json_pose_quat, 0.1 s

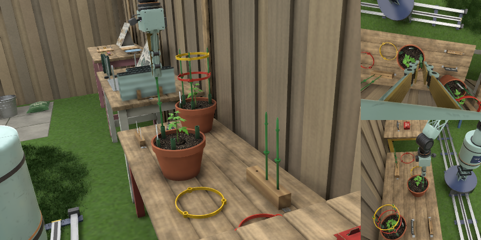R 421 -625 442, 0 0 -100, 100 -1 0, 13. Base. Camera -845 -318 699, 90 -28 -35, -32 -94 -8
{"arm": {"position": [0.421, -0.625, 0.442], "rotation": [0.001, -0.711, -0.703, 0.000], "gripper": 0.013}, "base": [0.000, 0.000, 0.000]}

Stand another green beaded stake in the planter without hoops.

{"arm": {"position": [0.421, -0.625, 0.458]}}
